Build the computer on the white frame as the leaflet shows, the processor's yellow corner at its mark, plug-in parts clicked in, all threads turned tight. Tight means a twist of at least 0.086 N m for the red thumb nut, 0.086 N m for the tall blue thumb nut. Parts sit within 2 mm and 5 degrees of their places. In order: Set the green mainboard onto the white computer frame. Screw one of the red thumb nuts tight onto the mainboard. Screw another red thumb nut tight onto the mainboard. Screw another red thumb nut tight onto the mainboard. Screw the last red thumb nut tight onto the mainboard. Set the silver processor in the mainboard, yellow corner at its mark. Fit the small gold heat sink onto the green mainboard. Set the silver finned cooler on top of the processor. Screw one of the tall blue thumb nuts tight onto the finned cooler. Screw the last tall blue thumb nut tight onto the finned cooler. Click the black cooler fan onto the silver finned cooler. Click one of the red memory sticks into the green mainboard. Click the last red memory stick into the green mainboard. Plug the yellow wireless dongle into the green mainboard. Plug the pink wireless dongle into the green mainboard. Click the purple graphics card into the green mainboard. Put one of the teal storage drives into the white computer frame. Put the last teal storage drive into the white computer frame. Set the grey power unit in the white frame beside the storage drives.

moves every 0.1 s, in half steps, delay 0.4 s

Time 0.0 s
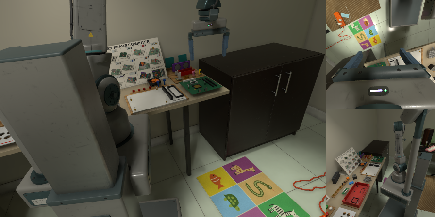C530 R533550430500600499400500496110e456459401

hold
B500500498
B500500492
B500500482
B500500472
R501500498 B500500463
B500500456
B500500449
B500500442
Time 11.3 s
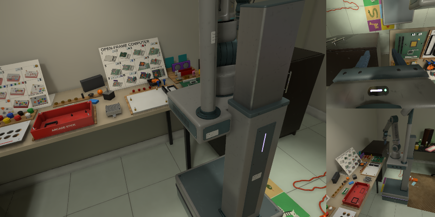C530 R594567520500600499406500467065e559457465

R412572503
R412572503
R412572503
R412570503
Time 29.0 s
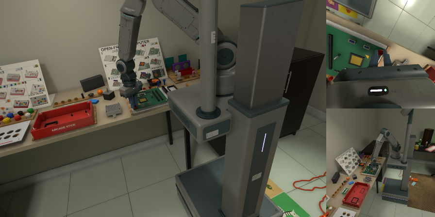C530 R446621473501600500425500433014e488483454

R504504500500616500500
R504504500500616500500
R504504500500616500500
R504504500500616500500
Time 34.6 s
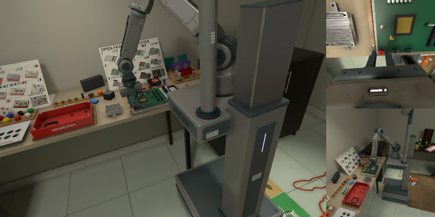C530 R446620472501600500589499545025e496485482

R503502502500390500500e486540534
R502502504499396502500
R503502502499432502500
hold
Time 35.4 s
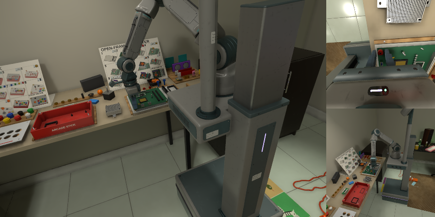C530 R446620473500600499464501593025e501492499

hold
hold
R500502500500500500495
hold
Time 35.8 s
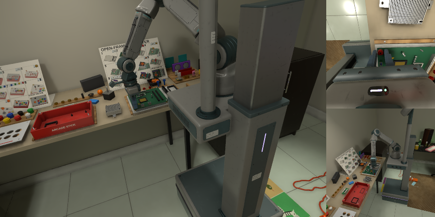C530 R446620472500600499462501593015e501492499

R500502500500508500500
R501502498501546503500
R501502498501586503500
R501502498500606500500
R501502498498610499500
R500502500500612500500
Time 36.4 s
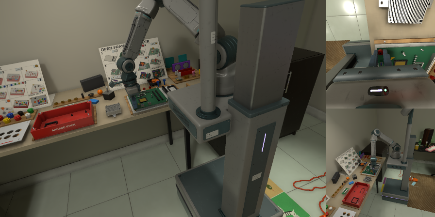C530 R446620472501600500467501594015e501492499

R500502500500612500500
R500502500500612500500
R500502500500612500500e461504446
R500502500500612500500
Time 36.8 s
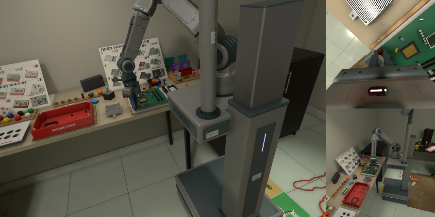C530 R446621472501600500540500592015e499489491

R500502500500610500500
R500502500500610500500
R500502500500612500500
R500502500500612500500
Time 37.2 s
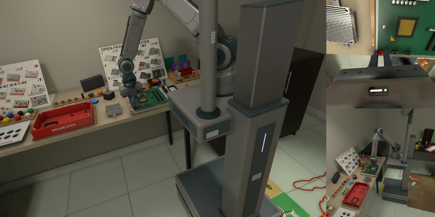C530 R446621472501600499594499535015e496485483

R501502503498610499500
R501502503498610499500
R501502503500612500500
R502502501500612500500
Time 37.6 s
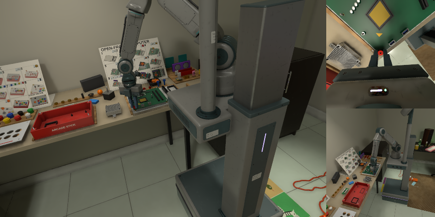C530 R446621472501600500590499457015e493483474

R502502501500610500500
R502502501500610500500e469520444
R502502501500610500500
R502502501500610500500
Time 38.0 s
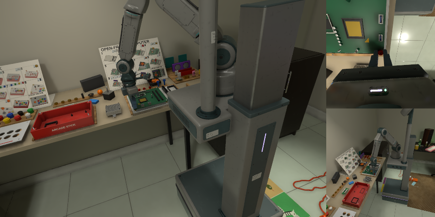C530 R446621472501600499532499405015e491483467

R502502501499610502500
R502502501499610502500
R502502501499610502500
R502502501500612500500e469528435
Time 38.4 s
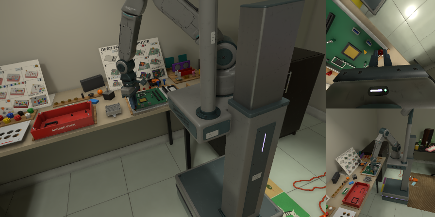C530 R446621473501600500454500411015e489483459

R502502501500612500500
R502502501499610502500
R502502501499610502500
R502502501499610502500e472538431
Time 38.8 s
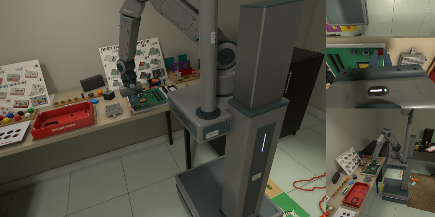C530 R446621473500600500404500470015e488484451

R502502501500610500500
R502502501500610500500
R502502501500612500500
R502502501502612501500
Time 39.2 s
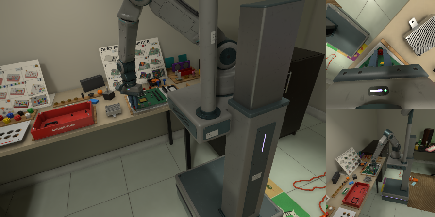C530 R446621473500600500412500548015e485486442

R500502500502610501500
R500502500500610500500
R500502500499610502500e478554440
R500502500499610502500
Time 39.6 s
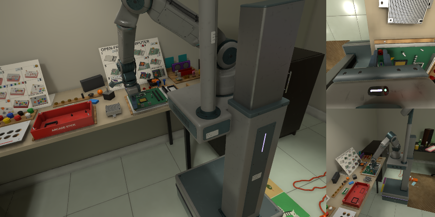C530 R446621473501600500473500596015e483490432

R502502501500604500500
R502502501500568500500
hold
hold
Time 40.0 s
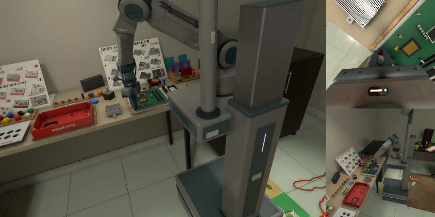C530 R446620473500600501550499587014e481495423

hold
R502502501500498500511
hold
hold
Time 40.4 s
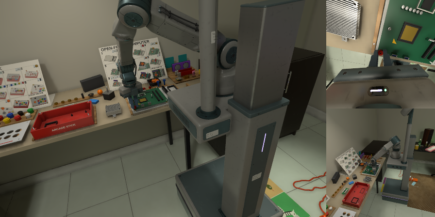C530 R446620473501600501580499560014e480499418

R506504501
R506502501500476500500
R505502503500434500500
R504500505500404500500e494500517
R502500504500392500500
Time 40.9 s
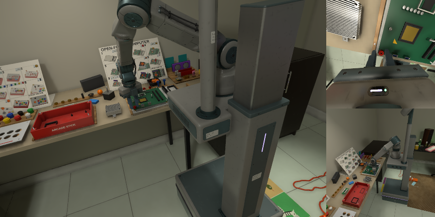C530 R446620472501600501580499560025e480499418

R502500501500390500500
R502500501500390500500
R502500504500390500500
R502500504500392500500e493502524
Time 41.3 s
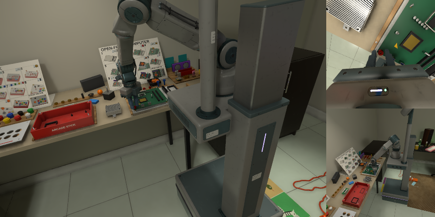C530 R446621473501600501551499586025e481496422

R503502502500392500500
R504502500498390499500
R502502501498390499500
R501502503499392502500
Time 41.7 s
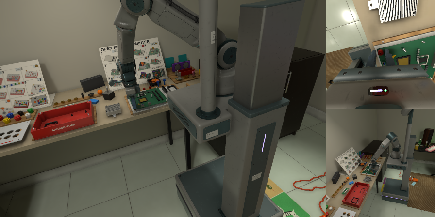C530 R446620473500600501474499597025e483490430

R502502501499392502500
R503500502500392500500
R501500503500392500500e488512516
R502502501500390500500
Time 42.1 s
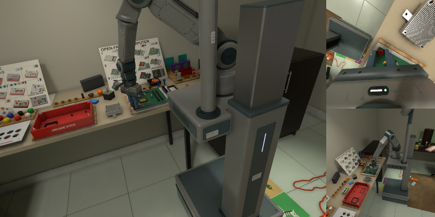C530 R446620473500600501414500550025e485486440

R503504499500390500500
R503502502500392500500
R502502501500392500500
R502502501500392500500
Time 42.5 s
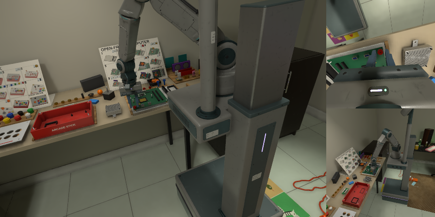C530 R446620473500600500403500475025e487484449

R503502499500392500500
R503502499500392500500
R504502500500392500500
R504502500500392500500
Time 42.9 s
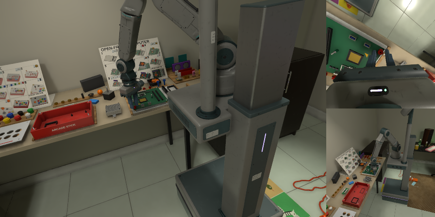C530 R446620473500600500450500414025e489483457

R504502500500392500500
R503502499500392500500
R502504501500392500500e485524524
R503502502500390500500
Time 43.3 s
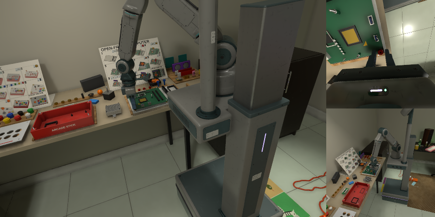C530 R446620472501600500525499403025e491483465

R503502502500414500500
R502500501500456500500
hold
R503502499
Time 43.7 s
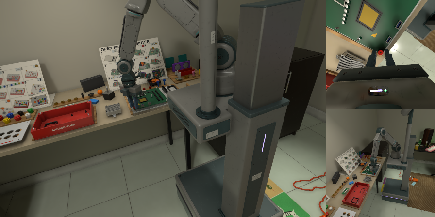C530 R446621472501600500586499449025e493483472

hold
R503502502499502502485
hold
R503502502500500500500
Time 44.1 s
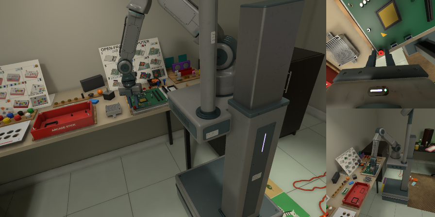C530 R446621472501600500599499487025e494484476

hold
hold
R502500501500500500496
R502502501500524500505
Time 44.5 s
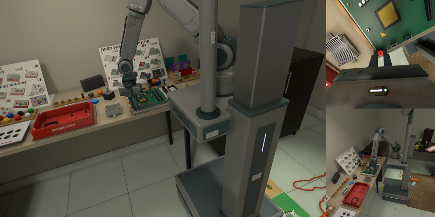C530 R446621472501600500599499486014e494484476

R502502501500566500500
R501502503500596500500
R501502503500608500500
R501502503500610500500
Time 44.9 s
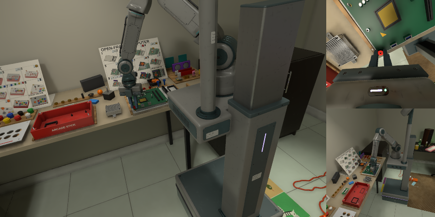C530 R446621472501600500599499485014e494484476

R502502504500608500500
R502502504500608500500e468516445
R503502502500608500500
R503502502500610500500
